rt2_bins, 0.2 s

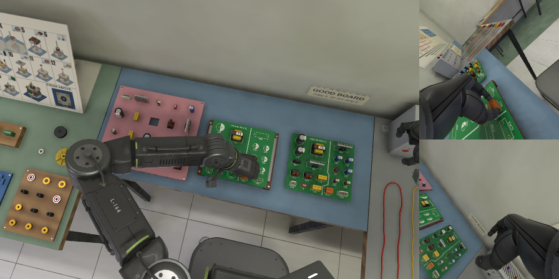R 439 -200 356, 0 0 -100, 97 26 0, 29, tips 13 10 104, 12 68 105, 6 37 63, -8 34 56, -18 32 50. L 383 89 43, 3 -1 -100, -2 100 -1, 8, tips 12 -25 104, 13 -52 105, 6 -38 52, -9 -35 47, -18 -35 43. Base. Camera 152 145 1009, 31 7 -95, 22 -98 0

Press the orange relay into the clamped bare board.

0 128 128 128 128 128 128 162 128 128 128 128 128 128 128 128 128 128 128 128 128 128 128 128 128 125 128 128 128 255 129 117 121 130 138 121 128 128 129 128 127 129 128 128 128 128 128 128
